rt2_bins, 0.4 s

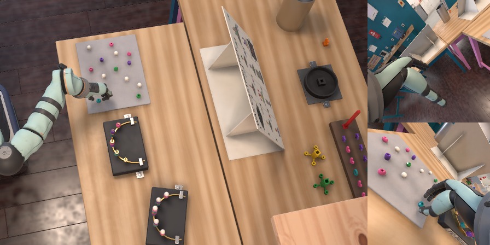R 526 -327 32, 0 0 -100, 99 -13 0, 23, tips 12 22 105, 20 57 105, 6 57 105. L 513 226 314, 0 0 -100, -100 0 0, 81, tips 13 10 103, 18 -89 104, 3 -90 105. Base. Camera 340 -1145 1874, 21 32 -92, 93 -34 9

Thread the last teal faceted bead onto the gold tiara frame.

0 128 128 114 128 128 128 183 128 128 128 128 128 128 128 128 128 128 128 128 128 128 128 0 128 128 128 128 128 128 128 128 128 128 128 128
